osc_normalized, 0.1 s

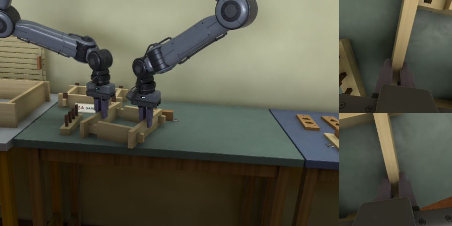R 111 -207 47, 11 -3 -99, -25 -97 0, 15. L 161 -32 48, 6 -1 -100, -25 -97 -1, 15. Base. Camera -1070 -367 484, 95 6 -31, 9 -99 6

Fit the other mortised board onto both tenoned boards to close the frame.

[0.000, 0.000, 0.000, 0.000, 0.000, 0.000, 1.00, -0.001, -0.003, 0.000, 0.000, 0.000, 0.000, 1.00, 0.000, 0.000, 0.000]
